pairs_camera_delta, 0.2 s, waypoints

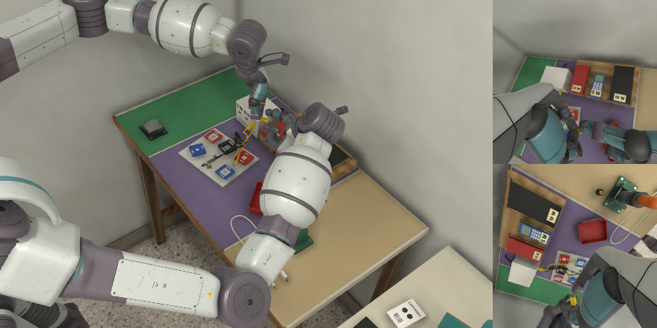R 64 -118 1418, -53 -52 67, -10 82 56, 13, tips 22 35 153, 23 82 155, 9 54 93. L 28 -125 1438, -5 95 31, -15 30 -94, 0, tips 25 -49 133, 28 -65 136, 9 -56 78. Base. Camera 1234, 1 -68 -74

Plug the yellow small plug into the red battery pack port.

R: position x=+20 y=+15 z=-17 rotation rx=+1.8 ry=+0.3 rz=+1.8 grip=+1 thumb thumb_x=+0 thumb_y=+0 thumb_z=+0 index index_x=-1 index_y=+1 index_z=+0 middle middle_x=+0 middle_y=+0 middle_z=+0 | L: position x=+0 y=+0 z=+0 thumb thumb_x=+0 thumb_y=-5 thumb_z=-2 index index_x=+1 index_y=+7 index_z=-4 middle middle_x=+0 middle_y=+0 middle_z=+0 | base forward=+0 left=+0 turn_left=+0.0
